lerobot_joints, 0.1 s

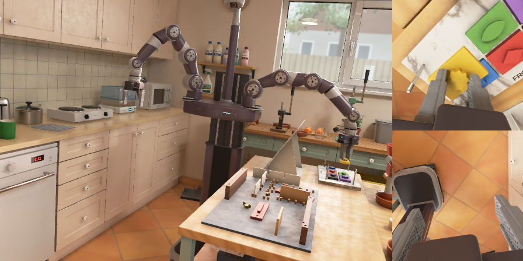R joints 43 18 14 110 0 38 -43, 321 -432 263, 0 0 -100, 0 -100 0, 94. L joints 94 61 18 53 0 49 -55, 28 714 108, 0 0 -100, 62 -78 1, 29. Torso joints 867. Base. Camera 1966 593 486, -92 -35 -18, -37 92 10
{"right_j1.pos": 43.0, "right_j2.pos": 18.2, "right_j3.pos": 13.5, "right_j4.pos": 109.9, "right_j5.pos": -0.1, "right_j6.pos": 38.4, "right_j7.pos": -42.9, "right_grip.pos": 100, "left_j1.pos": 93.6, "left_j2.pos": 60.5, "left_j3.pos": 17.9, "left_j4.pos": 53.1, "left_j5.pos": 0.2, "left_j6.pos": 48.7, "left_j7.pos": -55.0, "left_grip.pos": 31, "t1.pos": 866.5, "forward.pos": 0.0, "left.pos": 0.0, "turn_left.pos": 0.0}

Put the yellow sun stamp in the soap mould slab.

{"right_j1.pos": 43.0, "right_j2.pos": 18.2, "right_j3.pos": 13.6, "right_j4.pos": 109.9, "right_j5.pos": -0.1, "right_j6.pos": 38.3, "right_j7.pos": -42.9, "right_grip.pos": 100, "left_j1.pos": 93.5, "left_j2.pos": 63.9, "left_j3.pos": 18.4, "left_j4.pos": 51.5, "left_j5.pos": 0.2, "left_j6.pos": 46.1, "left_j7.pos": -54.9, "left_grip.pos": 0, "t1.pos": 866.6, "forward.pos": 0.1, "left.pos": 0.0, "turn_left.pos": 0.0}
